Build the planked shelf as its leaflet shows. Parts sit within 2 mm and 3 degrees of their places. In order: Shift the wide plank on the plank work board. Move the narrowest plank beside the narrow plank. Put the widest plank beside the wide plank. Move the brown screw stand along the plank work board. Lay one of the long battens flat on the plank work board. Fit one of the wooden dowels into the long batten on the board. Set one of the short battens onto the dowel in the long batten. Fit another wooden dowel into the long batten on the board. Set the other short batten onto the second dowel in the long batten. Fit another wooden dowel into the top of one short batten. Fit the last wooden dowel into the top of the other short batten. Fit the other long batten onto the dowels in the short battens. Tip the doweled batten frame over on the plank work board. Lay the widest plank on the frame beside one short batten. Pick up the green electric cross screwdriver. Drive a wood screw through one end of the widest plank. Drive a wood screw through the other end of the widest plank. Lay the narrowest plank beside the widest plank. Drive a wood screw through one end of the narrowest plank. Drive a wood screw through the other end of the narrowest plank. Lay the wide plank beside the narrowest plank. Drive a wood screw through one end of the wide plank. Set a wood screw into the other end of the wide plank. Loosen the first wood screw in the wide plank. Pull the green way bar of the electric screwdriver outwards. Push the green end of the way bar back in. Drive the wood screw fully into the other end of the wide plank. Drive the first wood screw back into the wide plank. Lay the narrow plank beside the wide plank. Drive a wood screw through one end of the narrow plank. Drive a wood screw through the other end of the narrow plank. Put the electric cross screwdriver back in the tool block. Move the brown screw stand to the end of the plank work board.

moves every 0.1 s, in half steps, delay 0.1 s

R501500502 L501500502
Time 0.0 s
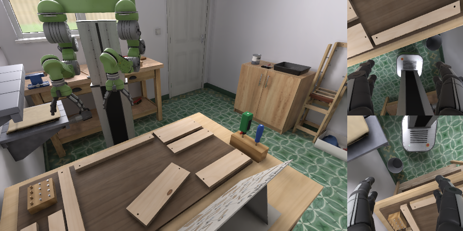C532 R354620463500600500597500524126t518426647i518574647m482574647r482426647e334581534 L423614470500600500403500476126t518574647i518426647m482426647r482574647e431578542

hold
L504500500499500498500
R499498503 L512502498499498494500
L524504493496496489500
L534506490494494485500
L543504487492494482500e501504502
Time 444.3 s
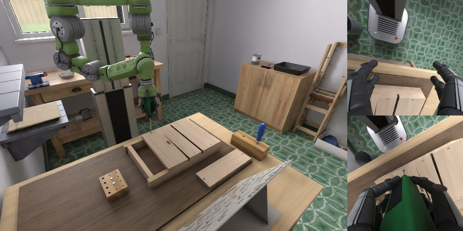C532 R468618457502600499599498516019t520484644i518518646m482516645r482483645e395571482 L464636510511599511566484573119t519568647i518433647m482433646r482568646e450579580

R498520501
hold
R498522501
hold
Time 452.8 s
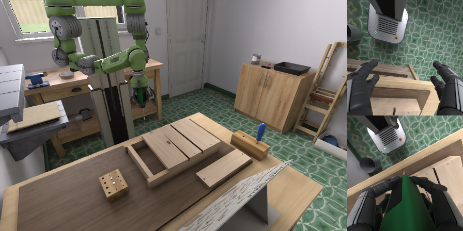C532 R456611474503600500599497516019t520484644i518518646m482516645r482483645e383567500 L452636527511599512566484573119t519568647i518433647m482433646r482568646e438579598

hold
hold
hold
R494504490500488500500 Lt500497500i500502500m500503500r500497500
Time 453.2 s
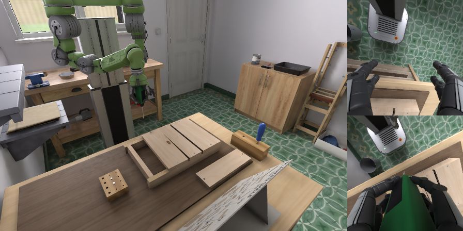C532 R455610476503600500599497516019t520484644i518518646m482516645r482483645e382567500 L451636529511599511566484573119t519568647i518433647m482433646r482568646e438579598

R481504490500474500500e493522499 Lt500494500i500505500m500506500r500494500e500498500
R470506492498458501500 Li500505500m500506500r500494500
R467506491498444501500 L492498502i500505500m500506500r500494500
R469508490498436501500e491506500 L482498485502494499500t500499500i500505500m500506500r500494500e513510479
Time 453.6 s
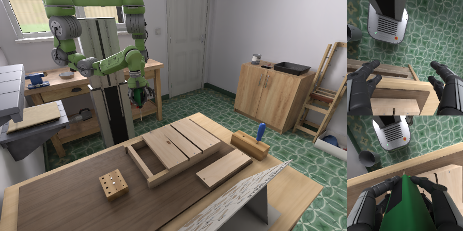C532 R452612473503600500593497537019t520484644i518518646m482516645r482483645e381570500 L451636529511599511566484573108t519562647i518438647m482439646r482562646e438578598

R472508488498434501500e485514502 L470500467502484499500t500498500i500505500m500506500r500494500e522516458
R474508487498434501500e491508500 L453502462503464501500t500497500i500505500m500506500r500494500e522514450
R477508488499434503500e487514501 L439502473502444503500t500496500i500505500m500506500r500494500e520502459
R476506491499434503500e488508502 L434498489501434506500t500496500i500505500m500506500r500494500e514494476
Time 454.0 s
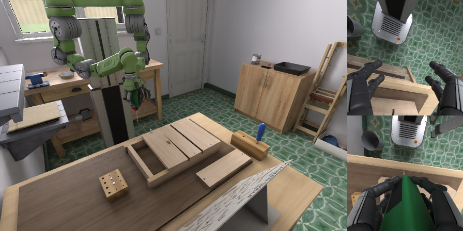C532 R446614471502600500566499575019t520484644i518518646m482516645r482483645e377573500 L444636523509599515553483583099t519559647i518444647m482446646r482554646e441581592

R474506492498434501500e486508503 L435496503499430505500t500496500i500505500m500506500r500494500e512496493
R475506493498432501500e488508502 L435488512497428506500t500496500i500505500m500506500r500494500
R478506494498432501500e489506501 L438480517496428505500t500496500i500505500m500506500r500494500
R481504490499432503500 L444468516494428506500t500496500i500505500m500506500r500494500
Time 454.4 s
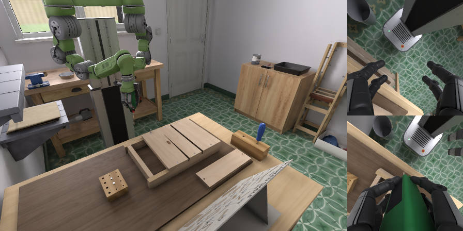C532 R442616469501600500525500597019t520484644i518518646m482516645r482483645e375575501 L431634523498599515508485599088t519554647i518450647m482453646r482547646e444579589

R479504487499434503500 L450458513491430505500t500495500i500505500m500506500r500494500
R479506487501434502500 L457446506487432505500t500495500i500505500m500505500r500494500
R480504486500432500500 L466432496482434508500t500495500i500505500m500505500r500495500
R479504484501432502500 L483424475473440513500t500495500i500505500m500505500r500495500
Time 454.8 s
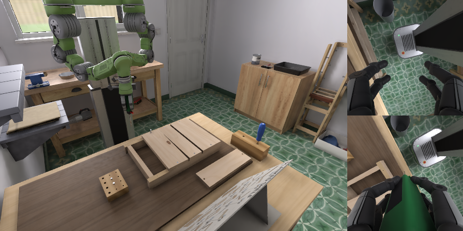C532 R437618466500600501478499598019t520484644i518518646m482516645r482483645e373577501 L421625525490599504461492592077t519548647i518455646m482460646r482540646e449576594

R478502485501434502500 L502422451465448520500t500496500i500505500m500505500r500495500
R477502483501434502500 L525440426462468526500t500496500i500505500m500505500r500495500
R476504482501434502500 L543464406461488529500t500495500i500505500m500505500r500495500
R475506480501434502500 L555492395463502528500t500495500i500505500m500505500r500495500
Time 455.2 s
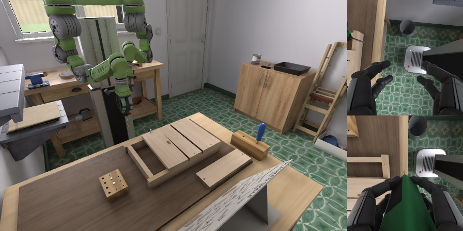C532 R433619463499600501436499577019t520484644i518518646m482516645r482483645e372580500 L423611513477594476435503576065t519543647i518461646m482465646r482535646e446578599

R474506478503434501500e481462506 L562512391466510529500t500495500i500505500m500505500r500495500e438594399
R474506478503440501500e483454507 L566530393471516530500t500495500i500505500m500504500r500496500e475594379
R475504480500448500500e486486503 L570538393474520531500t500495500i500505500m500504500r500496500e497554421
R478502482500458500500 L571548398479520532500t500495500i500505500m500504500r500496500
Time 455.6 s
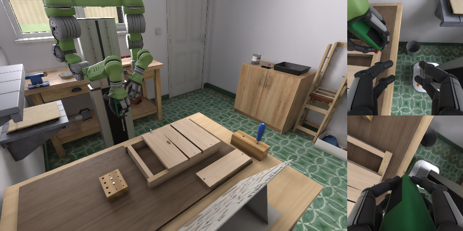C532 R428620458497600502409497542019t520484644i518518646m482516645r482483645e369576501 L434614490455580460440507580053t519536647i518467647m482471646r482529646e433593583

R481504488500470500500 L564556406484520532500t500495500i500505500m500504500r500496500
R488504495501484502500 L546560416487518533500t500495500i500505500m500504500r500496500
R496498500500494500500 L522560430490510531500t500494500i500505500m500504500r500496500
L496550452496504521500t500494500i500505500m500504500r500496500
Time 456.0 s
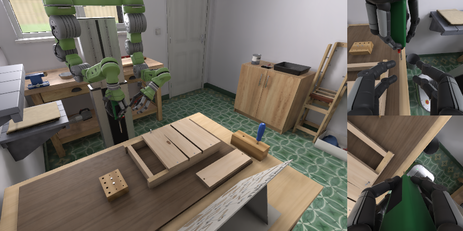C532 R425621456497600502403497525019t520484644i518518646m482516645r482483645e368578501 L445625471433561459450503587041t519530647i518473647m482475646r482525646e442595562

L473536474t500494500i500505500m500504500r500496500
L472520491t500494500i500505500m500504500r500496500
Lt500494500i500505500m500504500r500496500
Lt500494500i500505500m500504500r500496500
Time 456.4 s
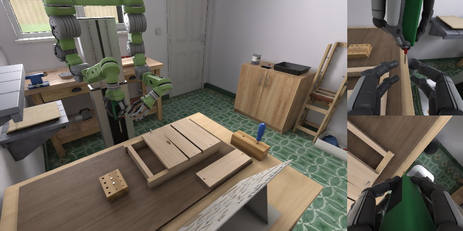C532 R425621456497600501403497525019t520484644i518518646m482516645r482483645e368578501 L442631465428557459451500587027t519522647i518479647m482480646r482520646e446596556

Lt500494500i500505500m500504500r500496500
Lt500494500i500505500m500504500r500496500
Lt500494500i500505500m500504500r500496500
R499498503 Lt500494500i500505500m500504500r500496500
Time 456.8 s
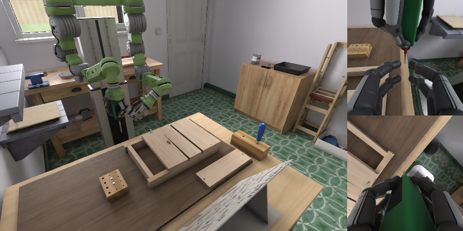C532 R425621456497600501403497525019t520484644i518518646m482516645r482483645e368578501 L442631466429557459451500587014t519514647i518484647m482485646r482515646e446597556

Lt500494500i500505500m500504500r500496500
Lt500494500i500505500m500504500r500496500
R499496503 Lt500495500i500505500m500504500r500496500
Li500505500m500504500r500496500
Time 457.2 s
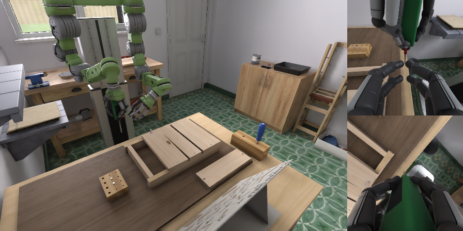C532 R425621456497600501403497525019t520484644i518518646m482516645r482483645e368579501 L442631466429557459451500587000t519507647i518490647m482489646r482511646e445597556

Li500505499m500504500r500496500
L492502498i500505499m500504500r500496500
L480504493502496499500t500497498i500504498m500502499r500498499
L472504488t500494497i500507497m500504498r500496498
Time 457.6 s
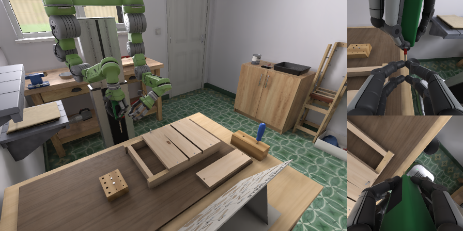C532 R425621456497600501403497525019t520484644i518518646m482516645r482483645e368578501 L441631465429557459450500587000t519506647i518493647m482493647r482507647e445597556

L470502487m500504498r500496498
L475500489500498500500t500495498
L482500492
L484500493
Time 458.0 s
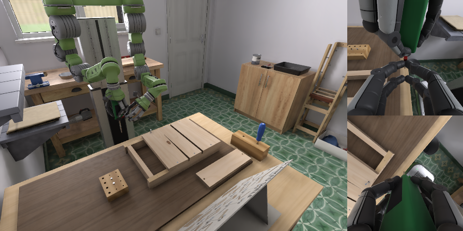C532 R425621456497600501403497525019t520484644i518518646m482516645r482483645e368578501 L436632462430558458449500586000t519505647i518493647m482493646r482507646e444597557

L484498493t500481490i500528484m500525486r500475486
L488498495t500467476i500545463m500542466r500458466
Lt500461466i500551448m500548451r500452451
R500496504502500499500 Lm500548452r500452452
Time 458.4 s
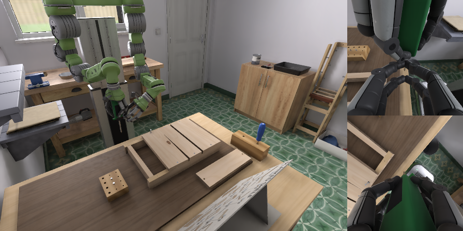C532 R425621456497600501403497525019t520484644i518518646m482516645r482483645e368578501 L434632461430558458448500586000t519503646i518494646m482495645r482504645e444597557

Lt500462468i500551449m500547453r500453453
hold
R501486502 L507498505
R501466502 L525498516
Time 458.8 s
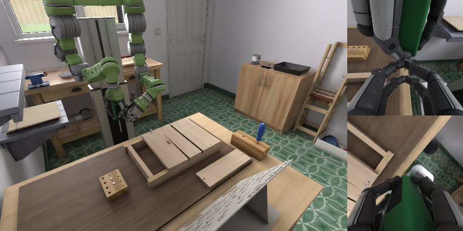C532 R425621456497600502403496525019t520484644i518518646m482516645r482483645e368578501 L434632461430558458448500586000t519502645i518494646m482496645r482504645e444597557

R499452503 L537500525t500465471i500549453m500546457r500455457
R499450503 L541500527t500464471r500454457
R499460503 L529500523t500463468i500551449m500547453r500453453
L514500513
